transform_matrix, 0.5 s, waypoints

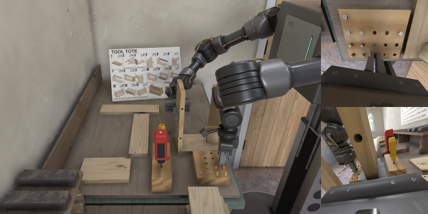R 530 -21 175, 0 100 0, 100 0 -1, 18. L 379 134 71, 0 0 -100, -26 -96 0, 6. Base. Camera 663 853 741, -5 -86 -51, -100 6 1
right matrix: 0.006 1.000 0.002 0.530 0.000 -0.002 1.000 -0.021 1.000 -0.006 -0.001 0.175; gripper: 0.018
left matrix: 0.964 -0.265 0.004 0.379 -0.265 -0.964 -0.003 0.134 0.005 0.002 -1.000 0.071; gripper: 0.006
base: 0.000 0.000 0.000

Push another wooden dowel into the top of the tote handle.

right matrix: 0.018 1.000 0.001 0.530 0.000 -0.001 1.000 -0.021 1.000 -0.018 0.000 0.175; gripper: 0.000
left matrix: 0.964 -0.265 0.004 0.385 -0.265 -0.964 -0.003 0.071 0.005 0.002 -1.000 0.248; gripper: 0.000
